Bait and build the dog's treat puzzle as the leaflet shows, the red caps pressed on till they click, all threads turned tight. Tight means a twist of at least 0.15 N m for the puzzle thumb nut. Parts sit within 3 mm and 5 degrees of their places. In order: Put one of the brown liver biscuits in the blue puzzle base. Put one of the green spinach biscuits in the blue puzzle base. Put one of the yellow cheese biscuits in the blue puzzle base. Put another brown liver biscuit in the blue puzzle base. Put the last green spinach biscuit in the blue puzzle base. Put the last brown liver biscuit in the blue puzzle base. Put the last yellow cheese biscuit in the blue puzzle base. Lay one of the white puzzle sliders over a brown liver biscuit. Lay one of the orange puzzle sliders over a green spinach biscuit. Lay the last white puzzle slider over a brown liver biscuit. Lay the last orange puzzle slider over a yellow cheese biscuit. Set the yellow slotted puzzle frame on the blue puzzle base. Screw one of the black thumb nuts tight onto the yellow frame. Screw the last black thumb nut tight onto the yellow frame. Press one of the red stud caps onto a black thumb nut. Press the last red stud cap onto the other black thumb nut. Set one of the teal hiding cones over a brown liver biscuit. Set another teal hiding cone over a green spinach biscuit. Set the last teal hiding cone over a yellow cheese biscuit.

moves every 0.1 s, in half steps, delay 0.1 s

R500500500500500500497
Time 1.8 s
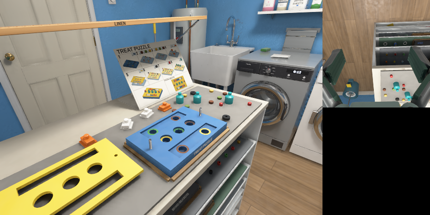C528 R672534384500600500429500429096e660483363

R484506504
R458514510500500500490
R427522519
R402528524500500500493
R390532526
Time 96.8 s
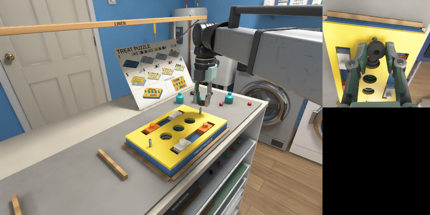C528 R535573399500600500582500442029e541517375

hold
R500506500
R500512500
R500524500
R500532500
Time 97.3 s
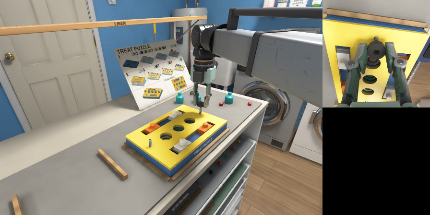C528 R535574399500600500582500443029e541518375

R500534500
R500528500
R500518500
R500510500500508500504
R500504500500544500500
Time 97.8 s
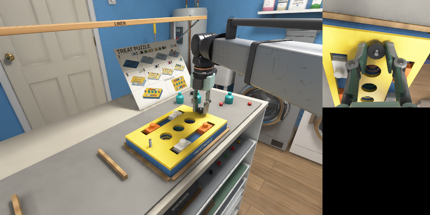C528 R535580399500600500582500443029e541523375

R500502500500586500500
R500502500501614502500
R500502500500624500500
R500502500500626500500
R500502500500626500500
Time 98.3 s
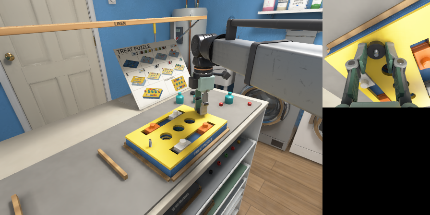C528 R535581399500600500522500403029e541524375

R500502500500626500500
R500502500500626500500
R500502500500626500500
R500502500500626500500
R500502500500626500500
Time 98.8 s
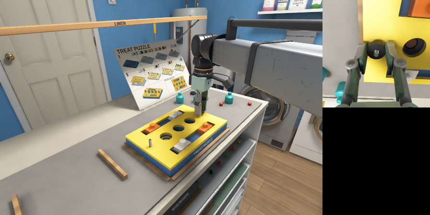C528 R535581399500600500430500429029e541524375

R500502500500626500500
R500502500500626500500
R500502500500626500500
R500502500500626500500
R500502500500626500500
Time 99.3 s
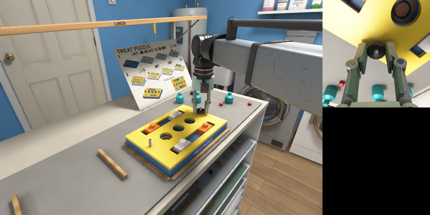C528 R535581399500600500402500520029e541524375

R500502500500626500500
R500502500498626501500
R500502500498626501500
R500502500500626500500
R500502500500626500500
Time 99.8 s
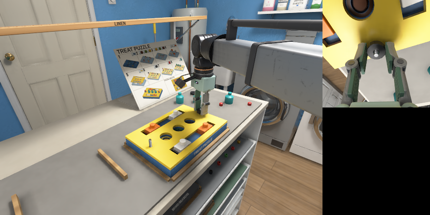C528 R535581399500600500464500593029e541524375

R500502500500626500500
R500502500500626500500
R500502500500626500500
R500502500498626501500
R500502500500620500500
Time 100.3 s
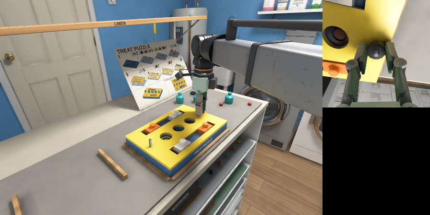C528 R535581399500600500559500581029e541524374

R500502500500582500500
R500502500500540500500
hold
hold
hold
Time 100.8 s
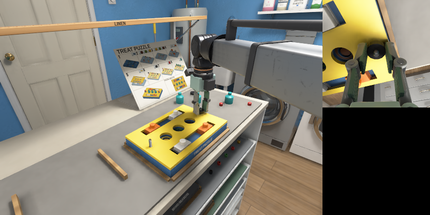C528 R535581399500600500589500545029e541524375

R500502500500498500510
R500502500500498500509
hold
hold
R500498500500492500500
R501498502500454500500
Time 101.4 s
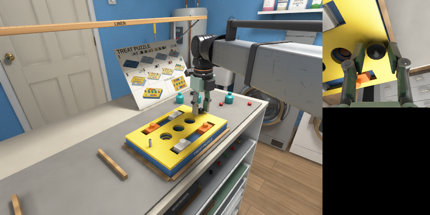C528 R535581399500600500589500546038e541524374

R501498502500410500500
R500500500500380500500
R500500500500370500500
R500500500500370500500
R500500500500368500500
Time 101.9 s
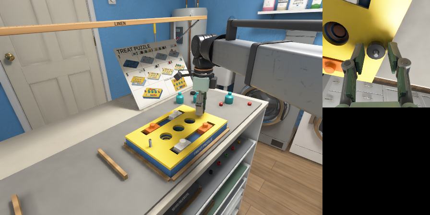C528 R535581399500600500532500595038e541524375

R500500500500368500500
R500500500500368500500
R500500500500370500500
R500500500499368498500
R500500500499368498500
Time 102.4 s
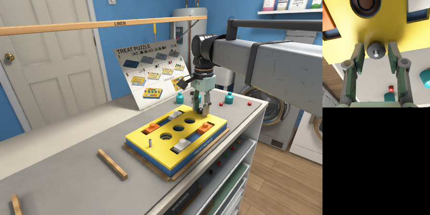C528 R535581399500600500434499575038e541524375

R498500501500368500500
R500500500500370500500
R500500500500368500500
R500500500500368500500
R500500500500368500500
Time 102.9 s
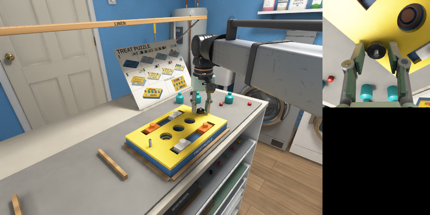C528 R535581399500600500402500481038e541524375

R500500500500370500500
R500500500500368500500
R500500500500368500500
R500500500500368500500
R500500500500370500500
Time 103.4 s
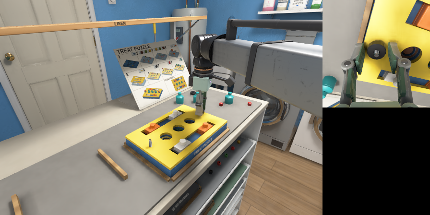C528 R535581399500600500467500405038e541524375

R500500500500368500500
R500500500500368500500
R500500500502368499500
R500500500502368499500
R500500500500368500500
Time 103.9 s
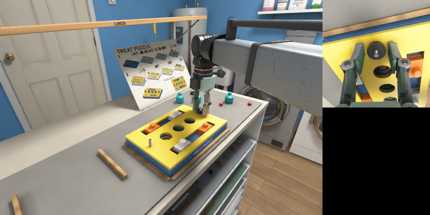C528 R535581399500600500573500432038e541524375

R500500500500370500500
R500500500500376500500
R500500500500414500500
hold
hold
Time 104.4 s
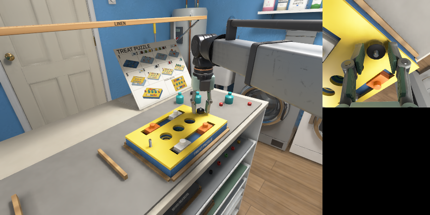C528 R535581399500600500600500502038e541524375

R500500500500498500484
hold
hold
hold
hold
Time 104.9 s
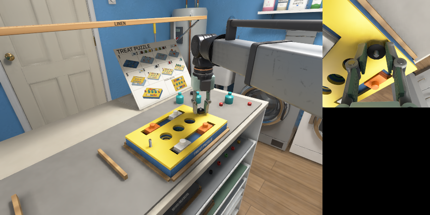C528 R535581399500600500600500505029e541524375

hold
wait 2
R500500500500548500500
R500500500500594500500
R500500500500624500500
R500500500500630500500
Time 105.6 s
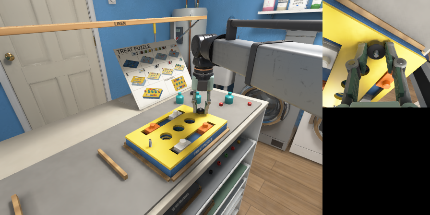C528 R535581399500600500595500469028e541524375

R500500500500632500500
R500500500500632500500
R500500500500630500500
R500500500500630500500
R500500500500632500500
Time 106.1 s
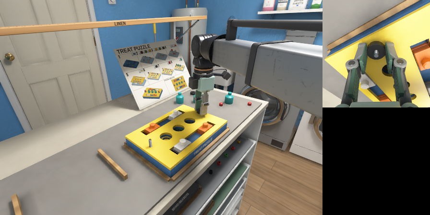C528 R535581399500600500522500402028e541524375

R500500500500632500500
R498500501500632500500
R498500501500632500500
R498500501500632500500
R500500500500632500500
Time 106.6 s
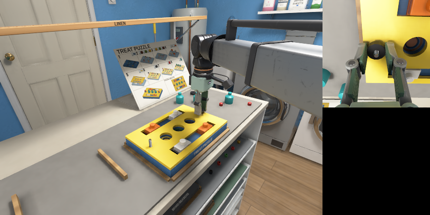C528 R535581399500600500426500433028e541524375

R500500500500632500500
R500500500500632500500
R500500500500632500500
R501500502500632500500
R501500502500632500500
